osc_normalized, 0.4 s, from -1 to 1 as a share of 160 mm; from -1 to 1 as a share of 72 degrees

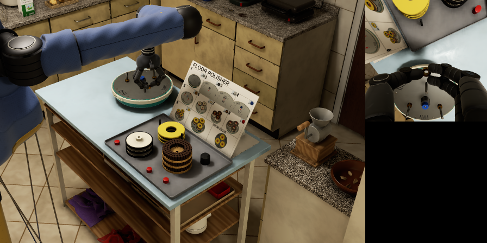R 787 -225 167, 0 0 -100, -67 74 1, 8, tips 0 -17 159, 15 13 160, -15 13 161. Base. Camera -885 -1337 1393, 71 40 -58, 49 -87 1

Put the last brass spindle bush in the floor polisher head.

[0.294, 0.330, -0.032, -0.001, 0.001, -0.024, 1.00, 0.000, 0.000, 0.000, 0.000, 0.000, 0.000, 0.000, 0.000, 0.000, 0.000, 0.000, 0.000]
